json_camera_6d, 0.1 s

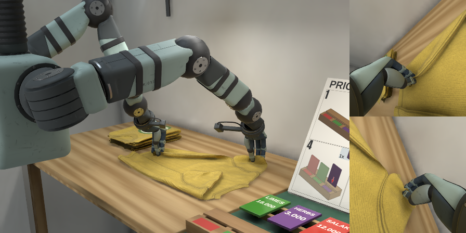R 227 126 1370, 6 96 26, 37 -26 89, 0, tips 14 42 100, 18 50 105, 4 48 105, -11 43 102. L -47 109 1482, 8 96 27, -43 28 -86, 0, tips 12 -31 105, 18 -41 105, 3 -39 106, -11 -38 102. Base. Camera 465, -5 -97 -23
{"right": {"position": [0.227, 0.126, 1.370], "rotation": [-0.927, -0.041, 0.373, 0.370, -0.263, 0.891], "gripper": 0.000, "thumb": [0.014, 0.042, 0.100], "index": [0.018, 0.050, 0.105], "middle": [0.004, 0.048, 0.105], "ring": [-0.011, 0.043, 0.102]}, "left": {"position": [-0.047, 0.109, 1.482], "rotation": [0.899, 0.051, -0.435, -0.431, 0.277, -0.859], "gripper": 0.000, "thumb": [0.012, -0.031, 0.105], "index": [0.018, -0.041, 0.105], "middle": [0.003, -0.039, 0.106], "ring": [-0.011, -0.038, 0.102]}, "base": [0.000, 0.000, 0.000]}

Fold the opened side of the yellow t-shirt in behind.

{"right": {"position": [0.227, 0.122, 1.369], "rotation": [-0.924, -0.044, 0.381, 0.379, -0.261, 0.888], "gripper": 0.000, "thumb": [0.018, 0.064, 0.085], "index": [0.017, 0.027, 0.094], "middle": [0.004, 0.037, 0.100], "ring": [-0.011, 0.043, 0.102]}, "left": {"position": [-0.047, 0.106, 1.482], "rotation": [0.899, 0.051, -0.435, -0.431, 0.277, -0.859], "gripper": 0.000, "thumb": [0.019, -0.070, 0.082], "index": [0.015, -0.018, 0.092], "middle": [0.005, -0.027, 0.098], "ring": [-0.011, -0.038, 0.102]}, "base": [0.000, 0.000, 0.000]}
